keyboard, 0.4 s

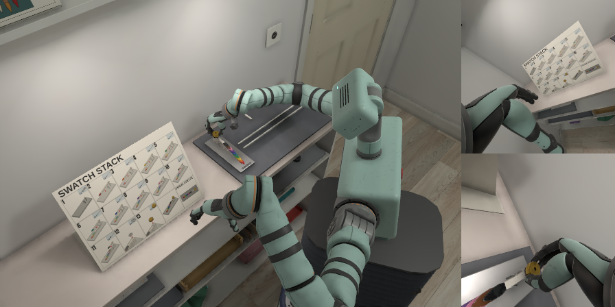R -52 1111 1099, 1 100 -1, -94 1 34, 18, tips 12 24 104, 20 55 105, 5 54 105. L -33 855 535, 0 100 0, 96 0 -29, 81, tips 13 10 103, 18 -89 104, 3 -90 105. Base. Camera 1184, 0 75 67, 100 0 0

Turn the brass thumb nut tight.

R> e31 x1 thumb -2 -14 4 index 1 8 2 middle 0 7 2 L> s1
